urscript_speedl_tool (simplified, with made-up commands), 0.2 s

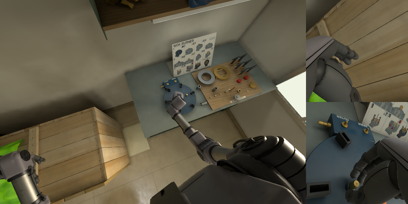R 181 880 363, 0 100 -1, 23 1 97, 21, tips 16 29 124, 22 65 125, 5 64 125, -11 41 66, -27 37 60. L -577 651 -118, 10 81 -57, 56 -52 -65, 96, tips 15 12 123, 26 -105 124, 5 -106 125, -16 -106 122, -40 -102 103. Base. Camera 943, 0 93 36, 100 0 0

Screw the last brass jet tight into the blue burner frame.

right: speedl(in_tool([0.000, -0.002, -0.001, 0.00, -0.01, -1.93]), a=5)
right: rq_move(200)
right: set_thumb([0.000, 0.000, 0.000])
right: set_index([0.000, 0.000, 0.000])
right: set_middle([0.000, 0.000, 0.000])
right: set_ring([0.000, 0.000, 0.000])
right: set_little([0.000, 0.000, 0.000])
left: speedl(in_tool([0.000, 0.000, 0.000, 0.00, 0.00, 0.00]), a=5)
left: rq_move(0)
left: set_thumb([0.000, 0.000, 0.000])
left: set_index([0.000, 0.000, 0.000])
left: set_middle([0.000, 0.000, 0.000])
left: set_ring([0.000, 0.000, 0.000])
left: set_little([0.000, 0.000, 0.000])
set_base([0.000, 0.000, 0.00])
